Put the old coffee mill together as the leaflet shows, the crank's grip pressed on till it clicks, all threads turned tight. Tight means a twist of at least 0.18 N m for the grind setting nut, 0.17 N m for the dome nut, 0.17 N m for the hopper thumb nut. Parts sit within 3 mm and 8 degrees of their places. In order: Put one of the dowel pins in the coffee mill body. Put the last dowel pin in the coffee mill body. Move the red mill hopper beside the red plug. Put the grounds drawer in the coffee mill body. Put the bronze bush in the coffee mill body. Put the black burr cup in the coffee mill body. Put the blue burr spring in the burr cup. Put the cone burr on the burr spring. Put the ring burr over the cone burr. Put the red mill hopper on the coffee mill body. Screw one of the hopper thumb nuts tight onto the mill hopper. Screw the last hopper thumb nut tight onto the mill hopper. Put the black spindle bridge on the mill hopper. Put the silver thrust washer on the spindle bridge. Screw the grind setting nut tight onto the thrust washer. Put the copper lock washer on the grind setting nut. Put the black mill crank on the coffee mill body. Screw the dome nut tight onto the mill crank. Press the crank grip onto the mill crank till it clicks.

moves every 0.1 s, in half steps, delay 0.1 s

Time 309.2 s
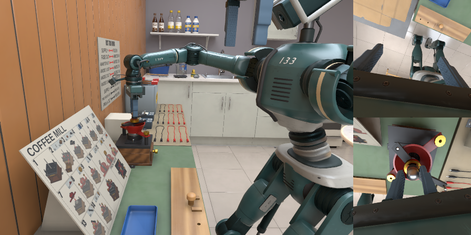C516 R458568496500600502444499583031e520503538 L530496363500600500484500599110e583474320

R500500500500392500500
R500502500500390500500
R500500500499390498500
R500500500499392498500e499500498
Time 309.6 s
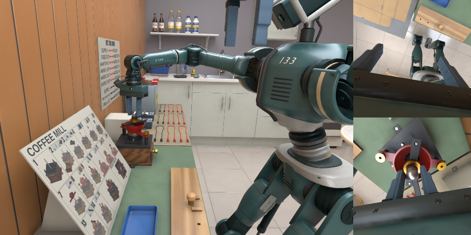C516 R458567496500600501400500506031e520505539 L530497363500600500484500599110e583474320

R500500500500392500500
R499500498500390500500
R500500500500392500500
R500500500500392500500
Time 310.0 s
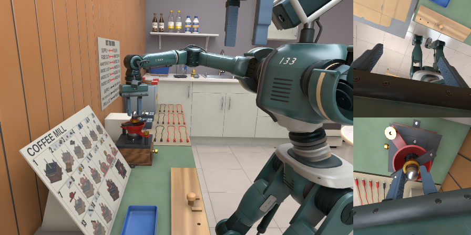C516 R458568496500600501421500439031e520506539 L530496363500600500484500599110e583475320

R500500500500390500500
R500500500500392500500e500500500
R500500500500392500500
R500500500500392500500 L500500500
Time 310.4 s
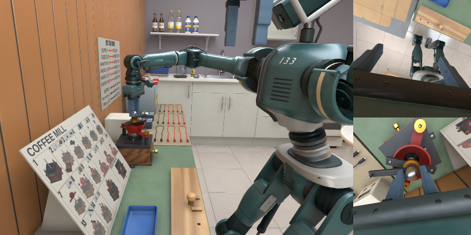C516 R458567496500600501502501400031e520506539 L530496363500600500484500599110e583474320

R500500500499398498500
R500500500500436500500
R500500500500476500500
hold
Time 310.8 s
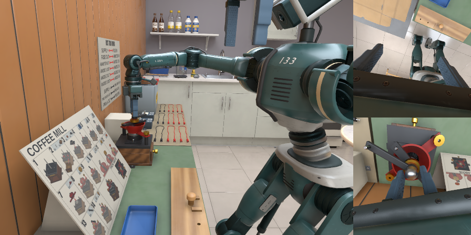C516 R458568496500600500540500408031e520507539 L530496363500600500484500599110e583474320

R500500500500502500469
hold
hold
hold
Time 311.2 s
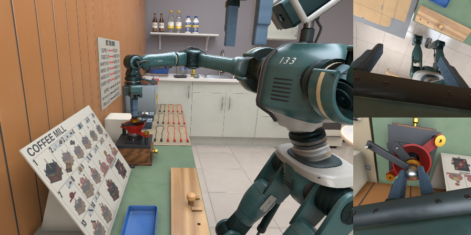C516 R458568496500600501539500408023e520507539 L530496363500600500484500599110e583474320

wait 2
R501500497500544500500e499494498
R501500497500590500500
R501500497500608500500
R501500497500610500500
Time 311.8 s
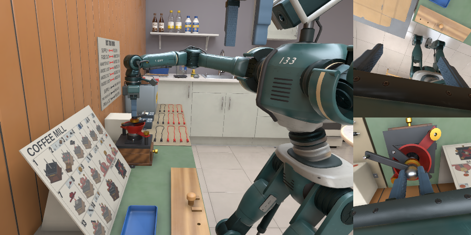C516 R458568496500600501497501400023e520507539 L530496363500600500484500599110e583474320

R501500497500610500500e502490499
R501500497500604500500
R501500497500578500500
R500500496500552500500
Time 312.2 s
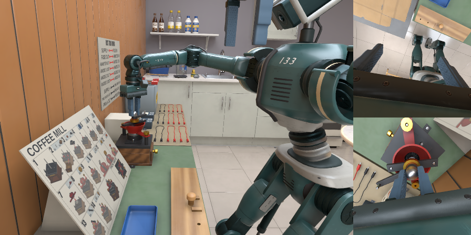C516 R458568497500600501428501431023e520505539 L530496363500600500484500599110e583474320

R500500496500540500500
R500500496500536500500
R500500496498536501500
R500500496498542501500
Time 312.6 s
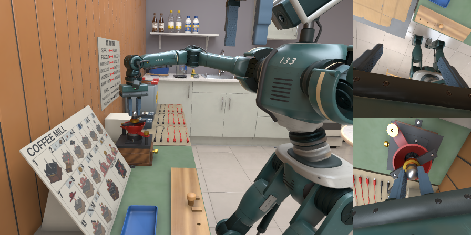C516 R458568497500600501409500459023e520505539 L530496363500600500484500599110e583474320

R500500496498566501500
R500500496498594501500
R500500496500606500500e501490497
R498500496500610500500
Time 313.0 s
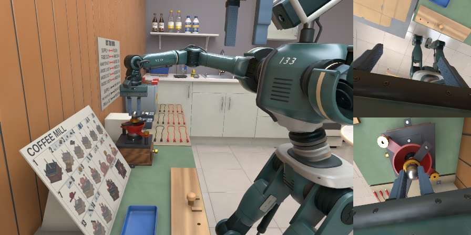C516 R458568497500600501402500520023e520504539 L530496363500600500484500599110e583474320

R498500496498610501500
R498500496499610503500
R498500496501610502500
R498500496500610500500e500488496
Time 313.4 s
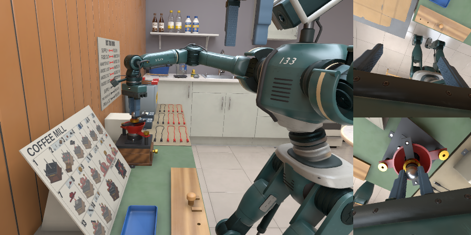C516 R458568497500600502448499586023e520504538 L530496363500600500484500599110e583474320

R498500496500610500500
R497500497501610502500
R497500497501610502500
R497500499501610502500
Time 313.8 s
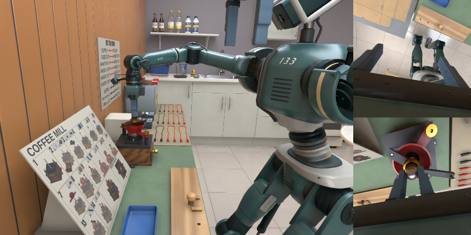C516 R458568496500600502517498599023e520502538 L530496363500600500484500599110e583474320

R497500499500610500500
R497500499500612500500e500488496
R497500499501610502500
R497500499501608502500
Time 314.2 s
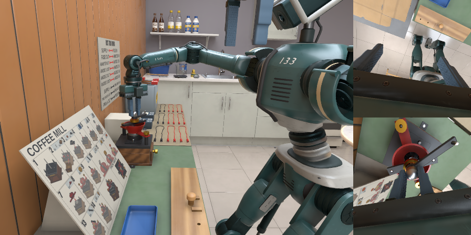C516 R458568496501600501584499554023e520500537 L530496363500600500484500599110e583474320

R499500498500610500500
R499500498500606500500
R500500500500578500500
R500500500500550500500
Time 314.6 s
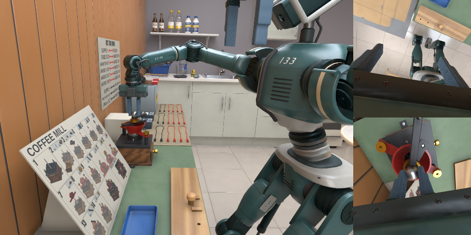C516 R458568496501600501597499474023e520499537 L530496363500600500484500599110e583474320

R500500500500540500500e501490497
R500500500500536500500
R500500500500534500500
R500500500500532500510
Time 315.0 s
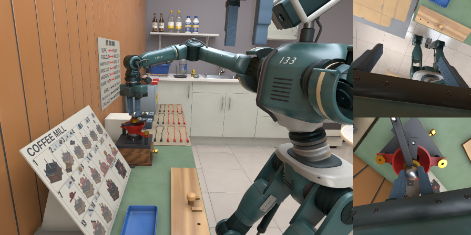C516 R458568496501600501587500451023e520498536 L530496363500600500484500599110e583474320

R500500500500520500508
R500500500500508500500
hold
R500500500500492500500
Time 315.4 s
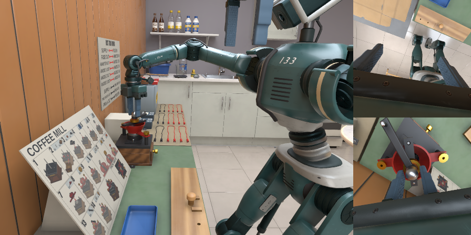C516 R458568496501600501580500440031e520498536 L530496363500600500484500599110e583474320

R500500500500454500500
R500500500500414500500
R500500500500396500500
R500500500500390500500
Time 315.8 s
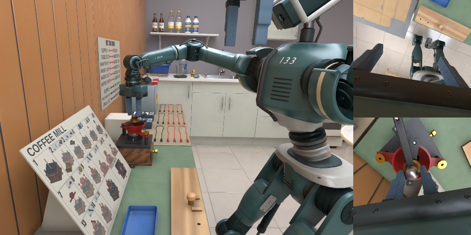C516 R458568496501600501600499490031e520499537 L530496363500600500484500599110e583474320

R500500500500392500500
R502500499500390500500e501502502
R500500500500390500500
R500500500500392500500
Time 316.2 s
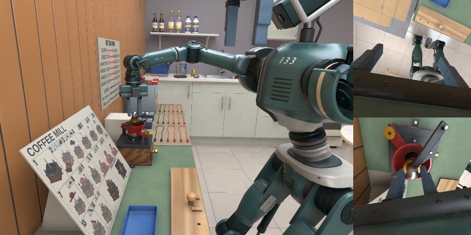C516 R458568496500600502575499566031e520501537 L530496363500600500484500599110e583474320

R500500500500392500500
R500500500500390500500
R500500500500390500500e501502502
R500500500500392500500
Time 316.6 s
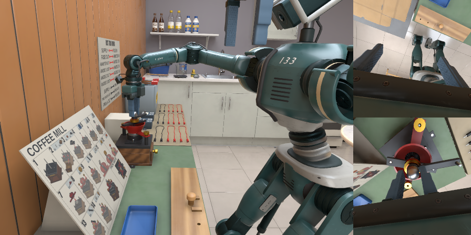C516 R458568496500600502502498600031e520502538 L530496363500600500484500599110e583474320

R500500500500394500500
R500500500499392498500
R498500501499390498500
R498500501500392500500e503502503
